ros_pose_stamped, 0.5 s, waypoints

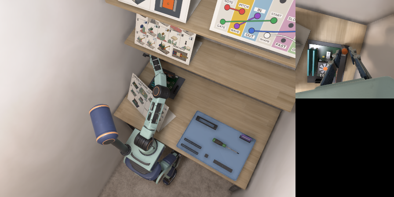R 650 291 121, 12 14 -98, 89 43 17, 33. Base. Camera -139 -499 1800, 26 37 -89, 52 -83 -19
pose: {position: {x: 0.6503, y: 0.2906, z: 0.1212}, orientation: {x: 0.528, y: 0.844, z: 0.091, w: 0.017}}
gripper: {position: 0.0329}
base: {forward: 0.0000, left: 0.0000, turn_left: 0.000}

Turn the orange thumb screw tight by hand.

pose: {position: {x: 0.6502, y: 0.2912, z: 0.1208}, orientation: {x: 0.139, y: 0.986, z: 0.081, w: 0.050}}
gripper: {position: 0.0160}
base: {forward: -0.0002, left: 0.0003, turn_left: 0.000}
